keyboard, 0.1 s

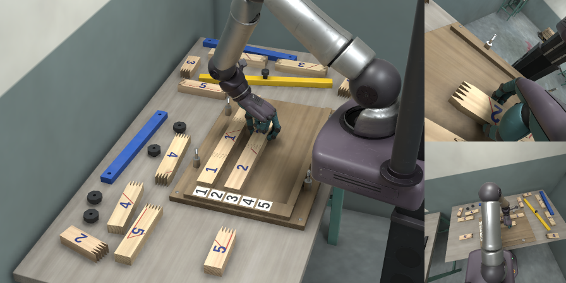R 119 1116 1579, 0 100 0, 94 0 -33, 35, tips 16 21 124, 24 71 126, 6 71 125, -10 43 56, -22 42 51. Base. Camera 1148, -1 59 81, 100 2 0

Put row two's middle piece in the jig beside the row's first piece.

> x15
